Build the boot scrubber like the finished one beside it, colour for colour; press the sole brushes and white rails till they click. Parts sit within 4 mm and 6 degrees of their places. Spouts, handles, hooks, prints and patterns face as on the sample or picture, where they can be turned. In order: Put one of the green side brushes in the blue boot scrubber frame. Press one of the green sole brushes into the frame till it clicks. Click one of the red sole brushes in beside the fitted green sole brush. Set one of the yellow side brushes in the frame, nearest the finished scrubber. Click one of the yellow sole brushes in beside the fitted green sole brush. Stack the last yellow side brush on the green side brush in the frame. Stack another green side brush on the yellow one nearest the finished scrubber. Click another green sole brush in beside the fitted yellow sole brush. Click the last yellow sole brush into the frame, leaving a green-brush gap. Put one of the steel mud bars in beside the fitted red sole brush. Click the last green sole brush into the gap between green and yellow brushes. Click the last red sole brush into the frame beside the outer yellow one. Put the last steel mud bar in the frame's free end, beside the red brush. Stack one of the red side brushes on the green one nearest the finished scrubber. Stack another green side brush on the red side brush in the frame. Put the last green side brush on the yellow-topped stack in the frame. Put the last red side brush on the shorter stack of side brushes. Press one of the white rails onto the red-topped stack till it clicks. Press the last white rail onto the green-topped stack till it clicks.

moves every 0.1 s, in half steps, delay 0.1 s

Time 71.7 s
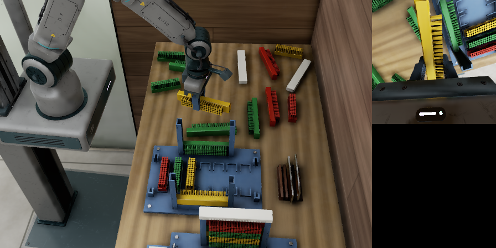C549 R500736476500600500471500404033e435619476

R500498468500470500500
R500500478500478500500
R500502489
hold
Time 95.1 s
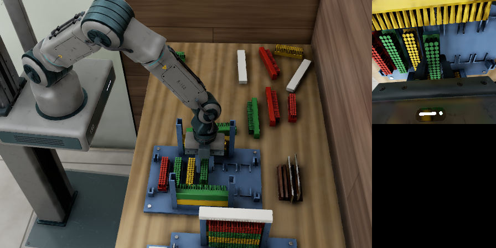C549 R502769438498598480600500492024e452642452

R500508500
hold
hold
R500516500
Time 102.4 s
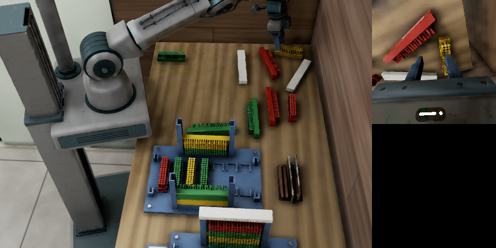C549 R582765581518598492540500592044e515674528

R536498515
R531504513
R520510507
R508510503
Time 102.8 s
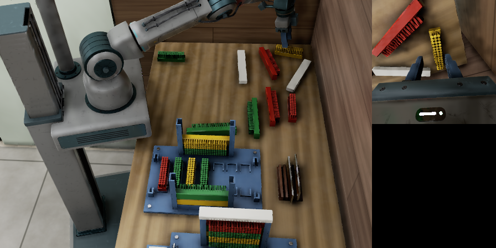C549 R589764584518598492540500592044e516682533

hold
hold
R502502499
hold
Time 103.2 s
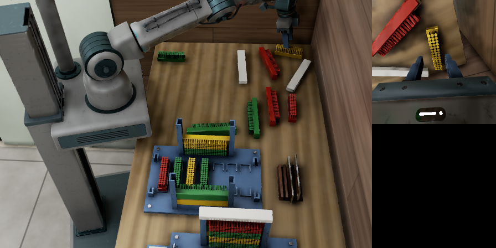C549 R590765584518598492540500592044e516685534

hold
R507510501502494499500
R512522502502486499500
R513542501500486500500
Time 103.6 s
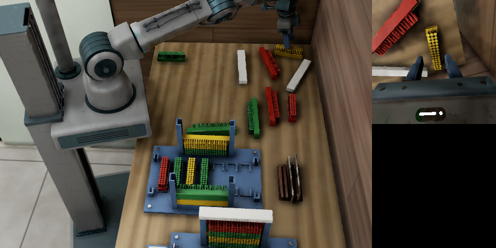C549 R592767584519598494536499593044e516687534

R507556501500492500500
R503554501500496500500
R502540499
R502522499
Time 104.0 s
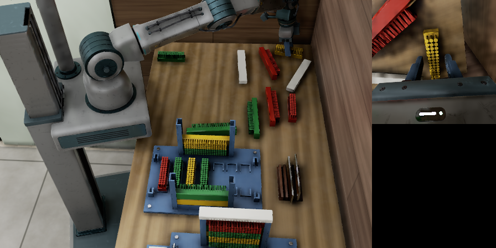C549 R593776584519598494532499595044e517693535

R500514500
hold
hold
R500500500500500500460
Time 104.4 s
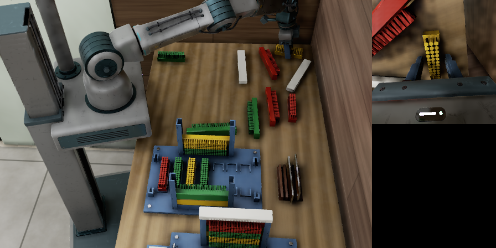C549 R593778584519598494532499595044e517695536

R500502500500500500460
R500502500500500500471
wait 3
R500482500
R499460498
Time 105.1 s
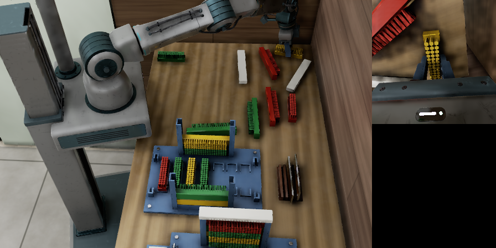C549 R593778584519598494532499595024e517694536

R494434485500504500500
R485430467500508500500
R473438438500516500500
R461458414500522500500e495394418
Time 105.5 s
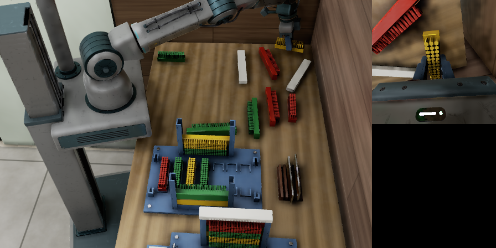C549 R591765580519598494536499593024e517678528

R455470400501526502500
R454474398499526503500
R452474398499526503500
R453474400500526500500
